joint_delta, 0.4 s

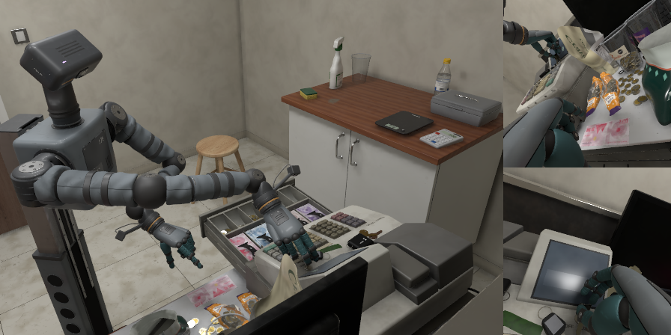R joints 89 2 -106 40 -135 76 -60, 684 -126 236, 43 -4 -90, 43 -87 24, 15, tips 20 42 122, 24 75 125, 3 69 124, -10 41 66, -22 39 60. L joints 36 27 -100 122 -27 -82 86, 327 -34 76, 35 -12 -93, -88 31 -37, 72, tips 15 12 123, 15 -105 124, 6 -43 75, -10 -40 66, -21 -39 59. Torso joints 761. Camera 697 -899 922, -15 85 -50, 99 15 -4

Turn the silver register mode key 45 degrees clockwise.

R498500498499499501502524t494477503i500497500m503500501r500500500l500500500 L499500499502498498500501t500500500i500500500m500500499r500500499l500500501
